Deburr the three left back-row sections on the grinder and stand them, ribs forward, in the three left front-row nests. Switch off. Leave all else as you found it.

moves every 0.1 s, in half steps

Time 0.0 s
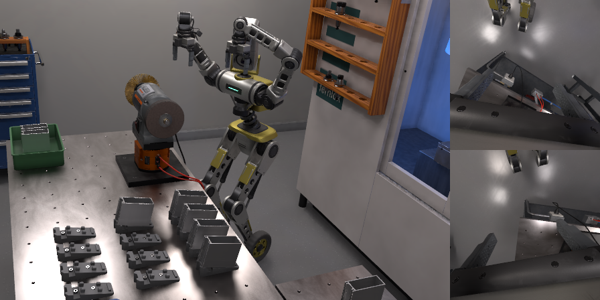C525 R456663854500600500569500428110e454643918 L521659822500600500569500428110e585638817

hold
R500496500 L500496500
R500486500e500486500 L500486500e500486500
R500472500e498470501 L500472500e502470499
R500460500e500458500 L500460500e500458500
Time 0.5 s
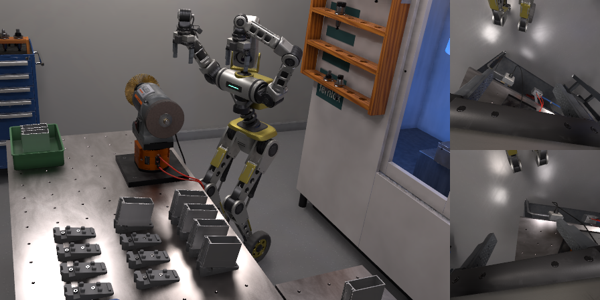C525 R456659854500600500569500428110e454639918 L521654822500600500569500428110e585635817

R500450500e503456498 L500450500e497456502
R500446500e506454495 L500448500e495456504
R500452500e503456498 L500454500e498458501
R500460500e498460501 L500458500e500458500
R500462500e497460500 L500460500e502458499
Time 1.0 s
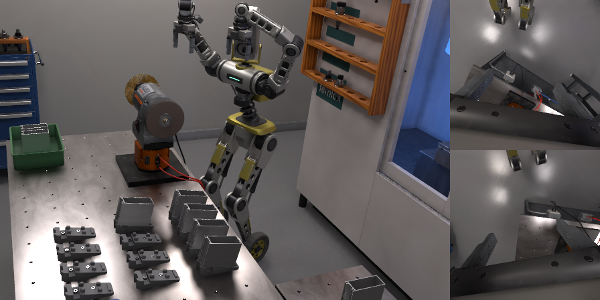C525 R456647854500600500569500428110e455628917 L521643822500600500569500428110e584624818

R500458500e500458500 L500458500e501458502
R500458500e500458500 L500458500e500458500
R500458500e500458500 L500458500e499458498
R500458500e500458500 L500458500e500458500
R500458500e500458500 L500458500e500458500
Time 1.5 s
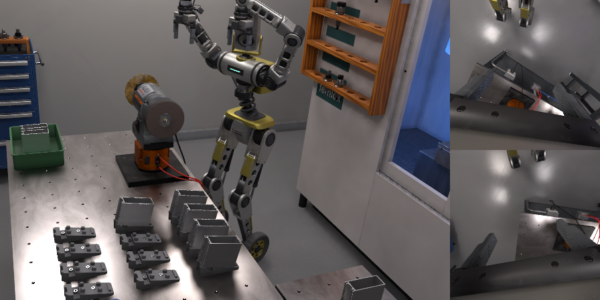C525 R456636854500600500569500428110e455616917 L521631821500600500569500428110e584612818

R500462500e498460501 L500462500e502460499
R500472500e494462505 L500472500e505462496
R500484500e494476505 L500486500e505476496
Re497490502
R500500500
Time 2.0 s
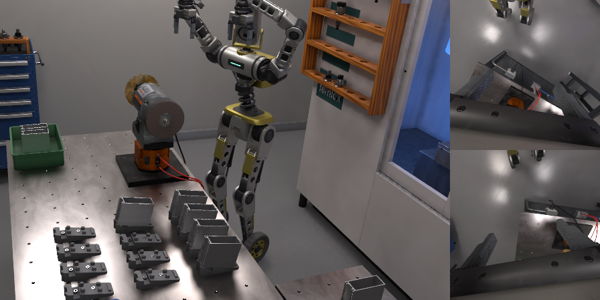C525 R456630854500600500569500428110e454609918 L521625822500600500569500428110e585604817

hold
L500498500
hold
B500500503
B500500510
B500500520
B500500531
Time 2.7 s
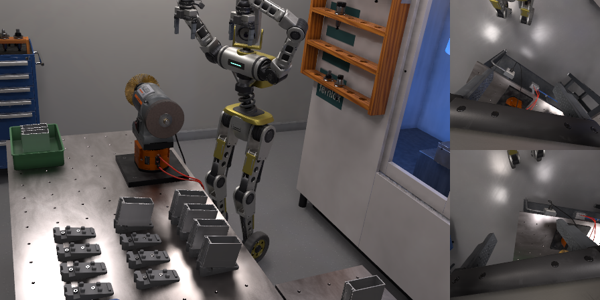C525 R457630851500600500571500430110e454609915 L524625821500600500571500430110e587605818

B500500540
B500500549
R502500499 B500500557
L502500499 B500500564
B500500570
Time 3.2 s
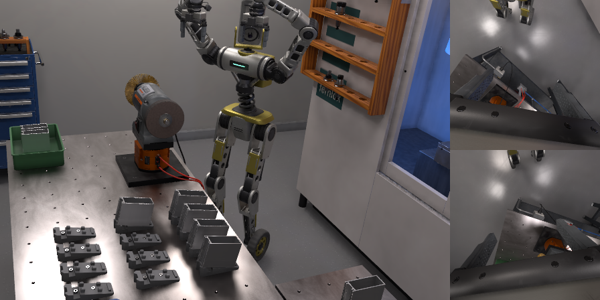C525 R469630836500600500583500444110e453609898 L540625819500600500583500444110e603605828

B500500575
L501498502 B500500578
R502500499 B500500580
B500500581
B500500581
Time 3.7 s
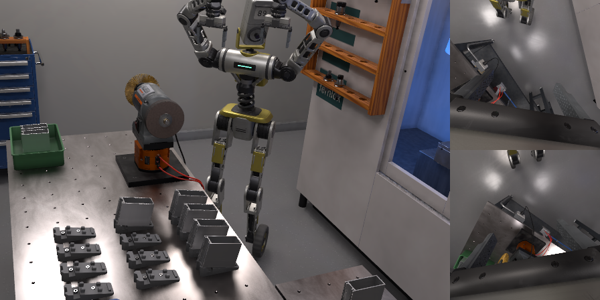C525 R489630819500600500595500468110e459609872 L562625821500600500595500468110e622605849

B500500580
L500500500 B500500576
B500500572
B500500566
R497498500 B500500559
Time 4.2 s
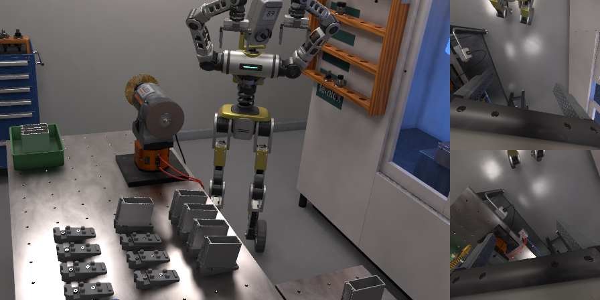C525 R518630806500600500600500498110e471609850 L587625830500600500600500498110e634605872

B500500551
B500500543
B500500534
B500500524
R498500501 L497500500 B500500514
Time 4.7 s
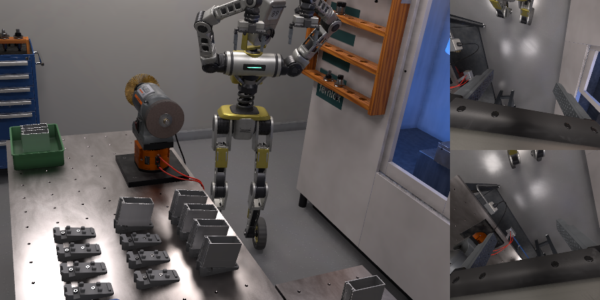C525 R533630803500600500599500513110e480609839 L597625838500600500599500513110e638605886

B501500505
R497500500 B504500500
B510500499
B516500500
B522500501
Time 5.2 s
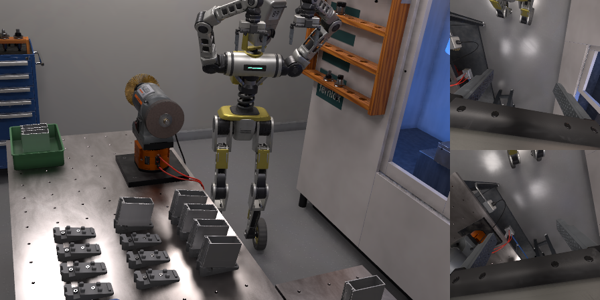C525 R534629800500600500599500514110e481609835 L598625835500600500599500514110e639605883

B527500501
L500500497 B533500500
B538500500
B543500500
B547500501
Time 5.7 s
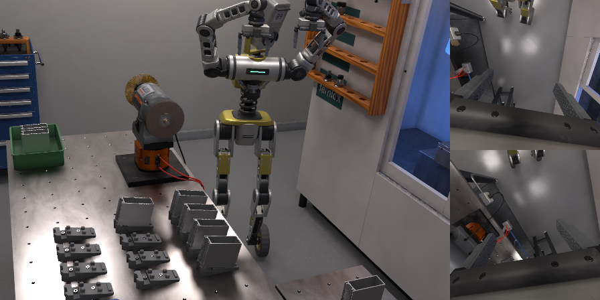C525 R536629782500600500599500514110e484609817 L601625816500600500599500514110e641605865

B552500501
B556500501
B560500500
B563500500
B566500500
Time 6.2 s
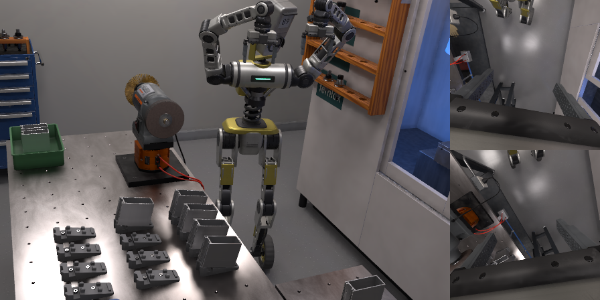C525 R541630751500600500599500514110e488609786 L606625786500600500599500514110e646605835

B569500501
B571500501
B572500500
B574500500
B575500501
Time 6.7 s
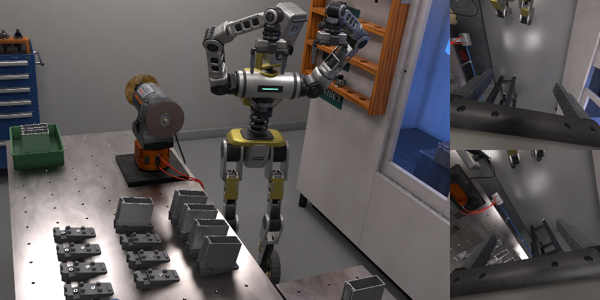C525 R546630717500600500599500514110e494609748 L611625752500600500599500515110e651605797

B575500501
B574500500
B574500500
B573500501
B572500501
